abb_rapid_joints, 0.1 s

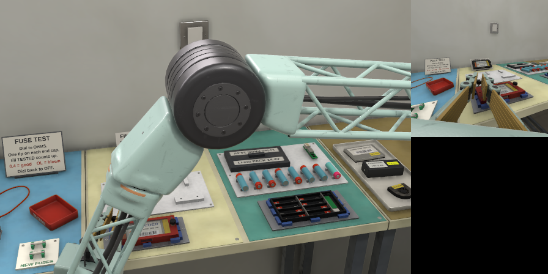R joints 48 77 77 -75 91 -15, 332 -818 66, -88 -47 -9, -45 87 -18, 13. Torso joints 230. Base. Camera 994 -158 768, -75 -47 -48, -53 85 -1
MoveAbsJ [47.7,77.2,77.0,-75.3,91.2,-14.8], vmax, fine, tool0;
g_MoveTo 13.4;
Set_torso [229.7];
Set_base [0.0,0.0,0.0];

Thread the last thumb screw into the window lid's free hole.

MoveAbsJ [46.9,79.5,77.3,-79.1,94.1,-21.9], vmax, fine, tool0;
g_MoveTo 10.4;
Set_base [0.1,0.0,0.0];
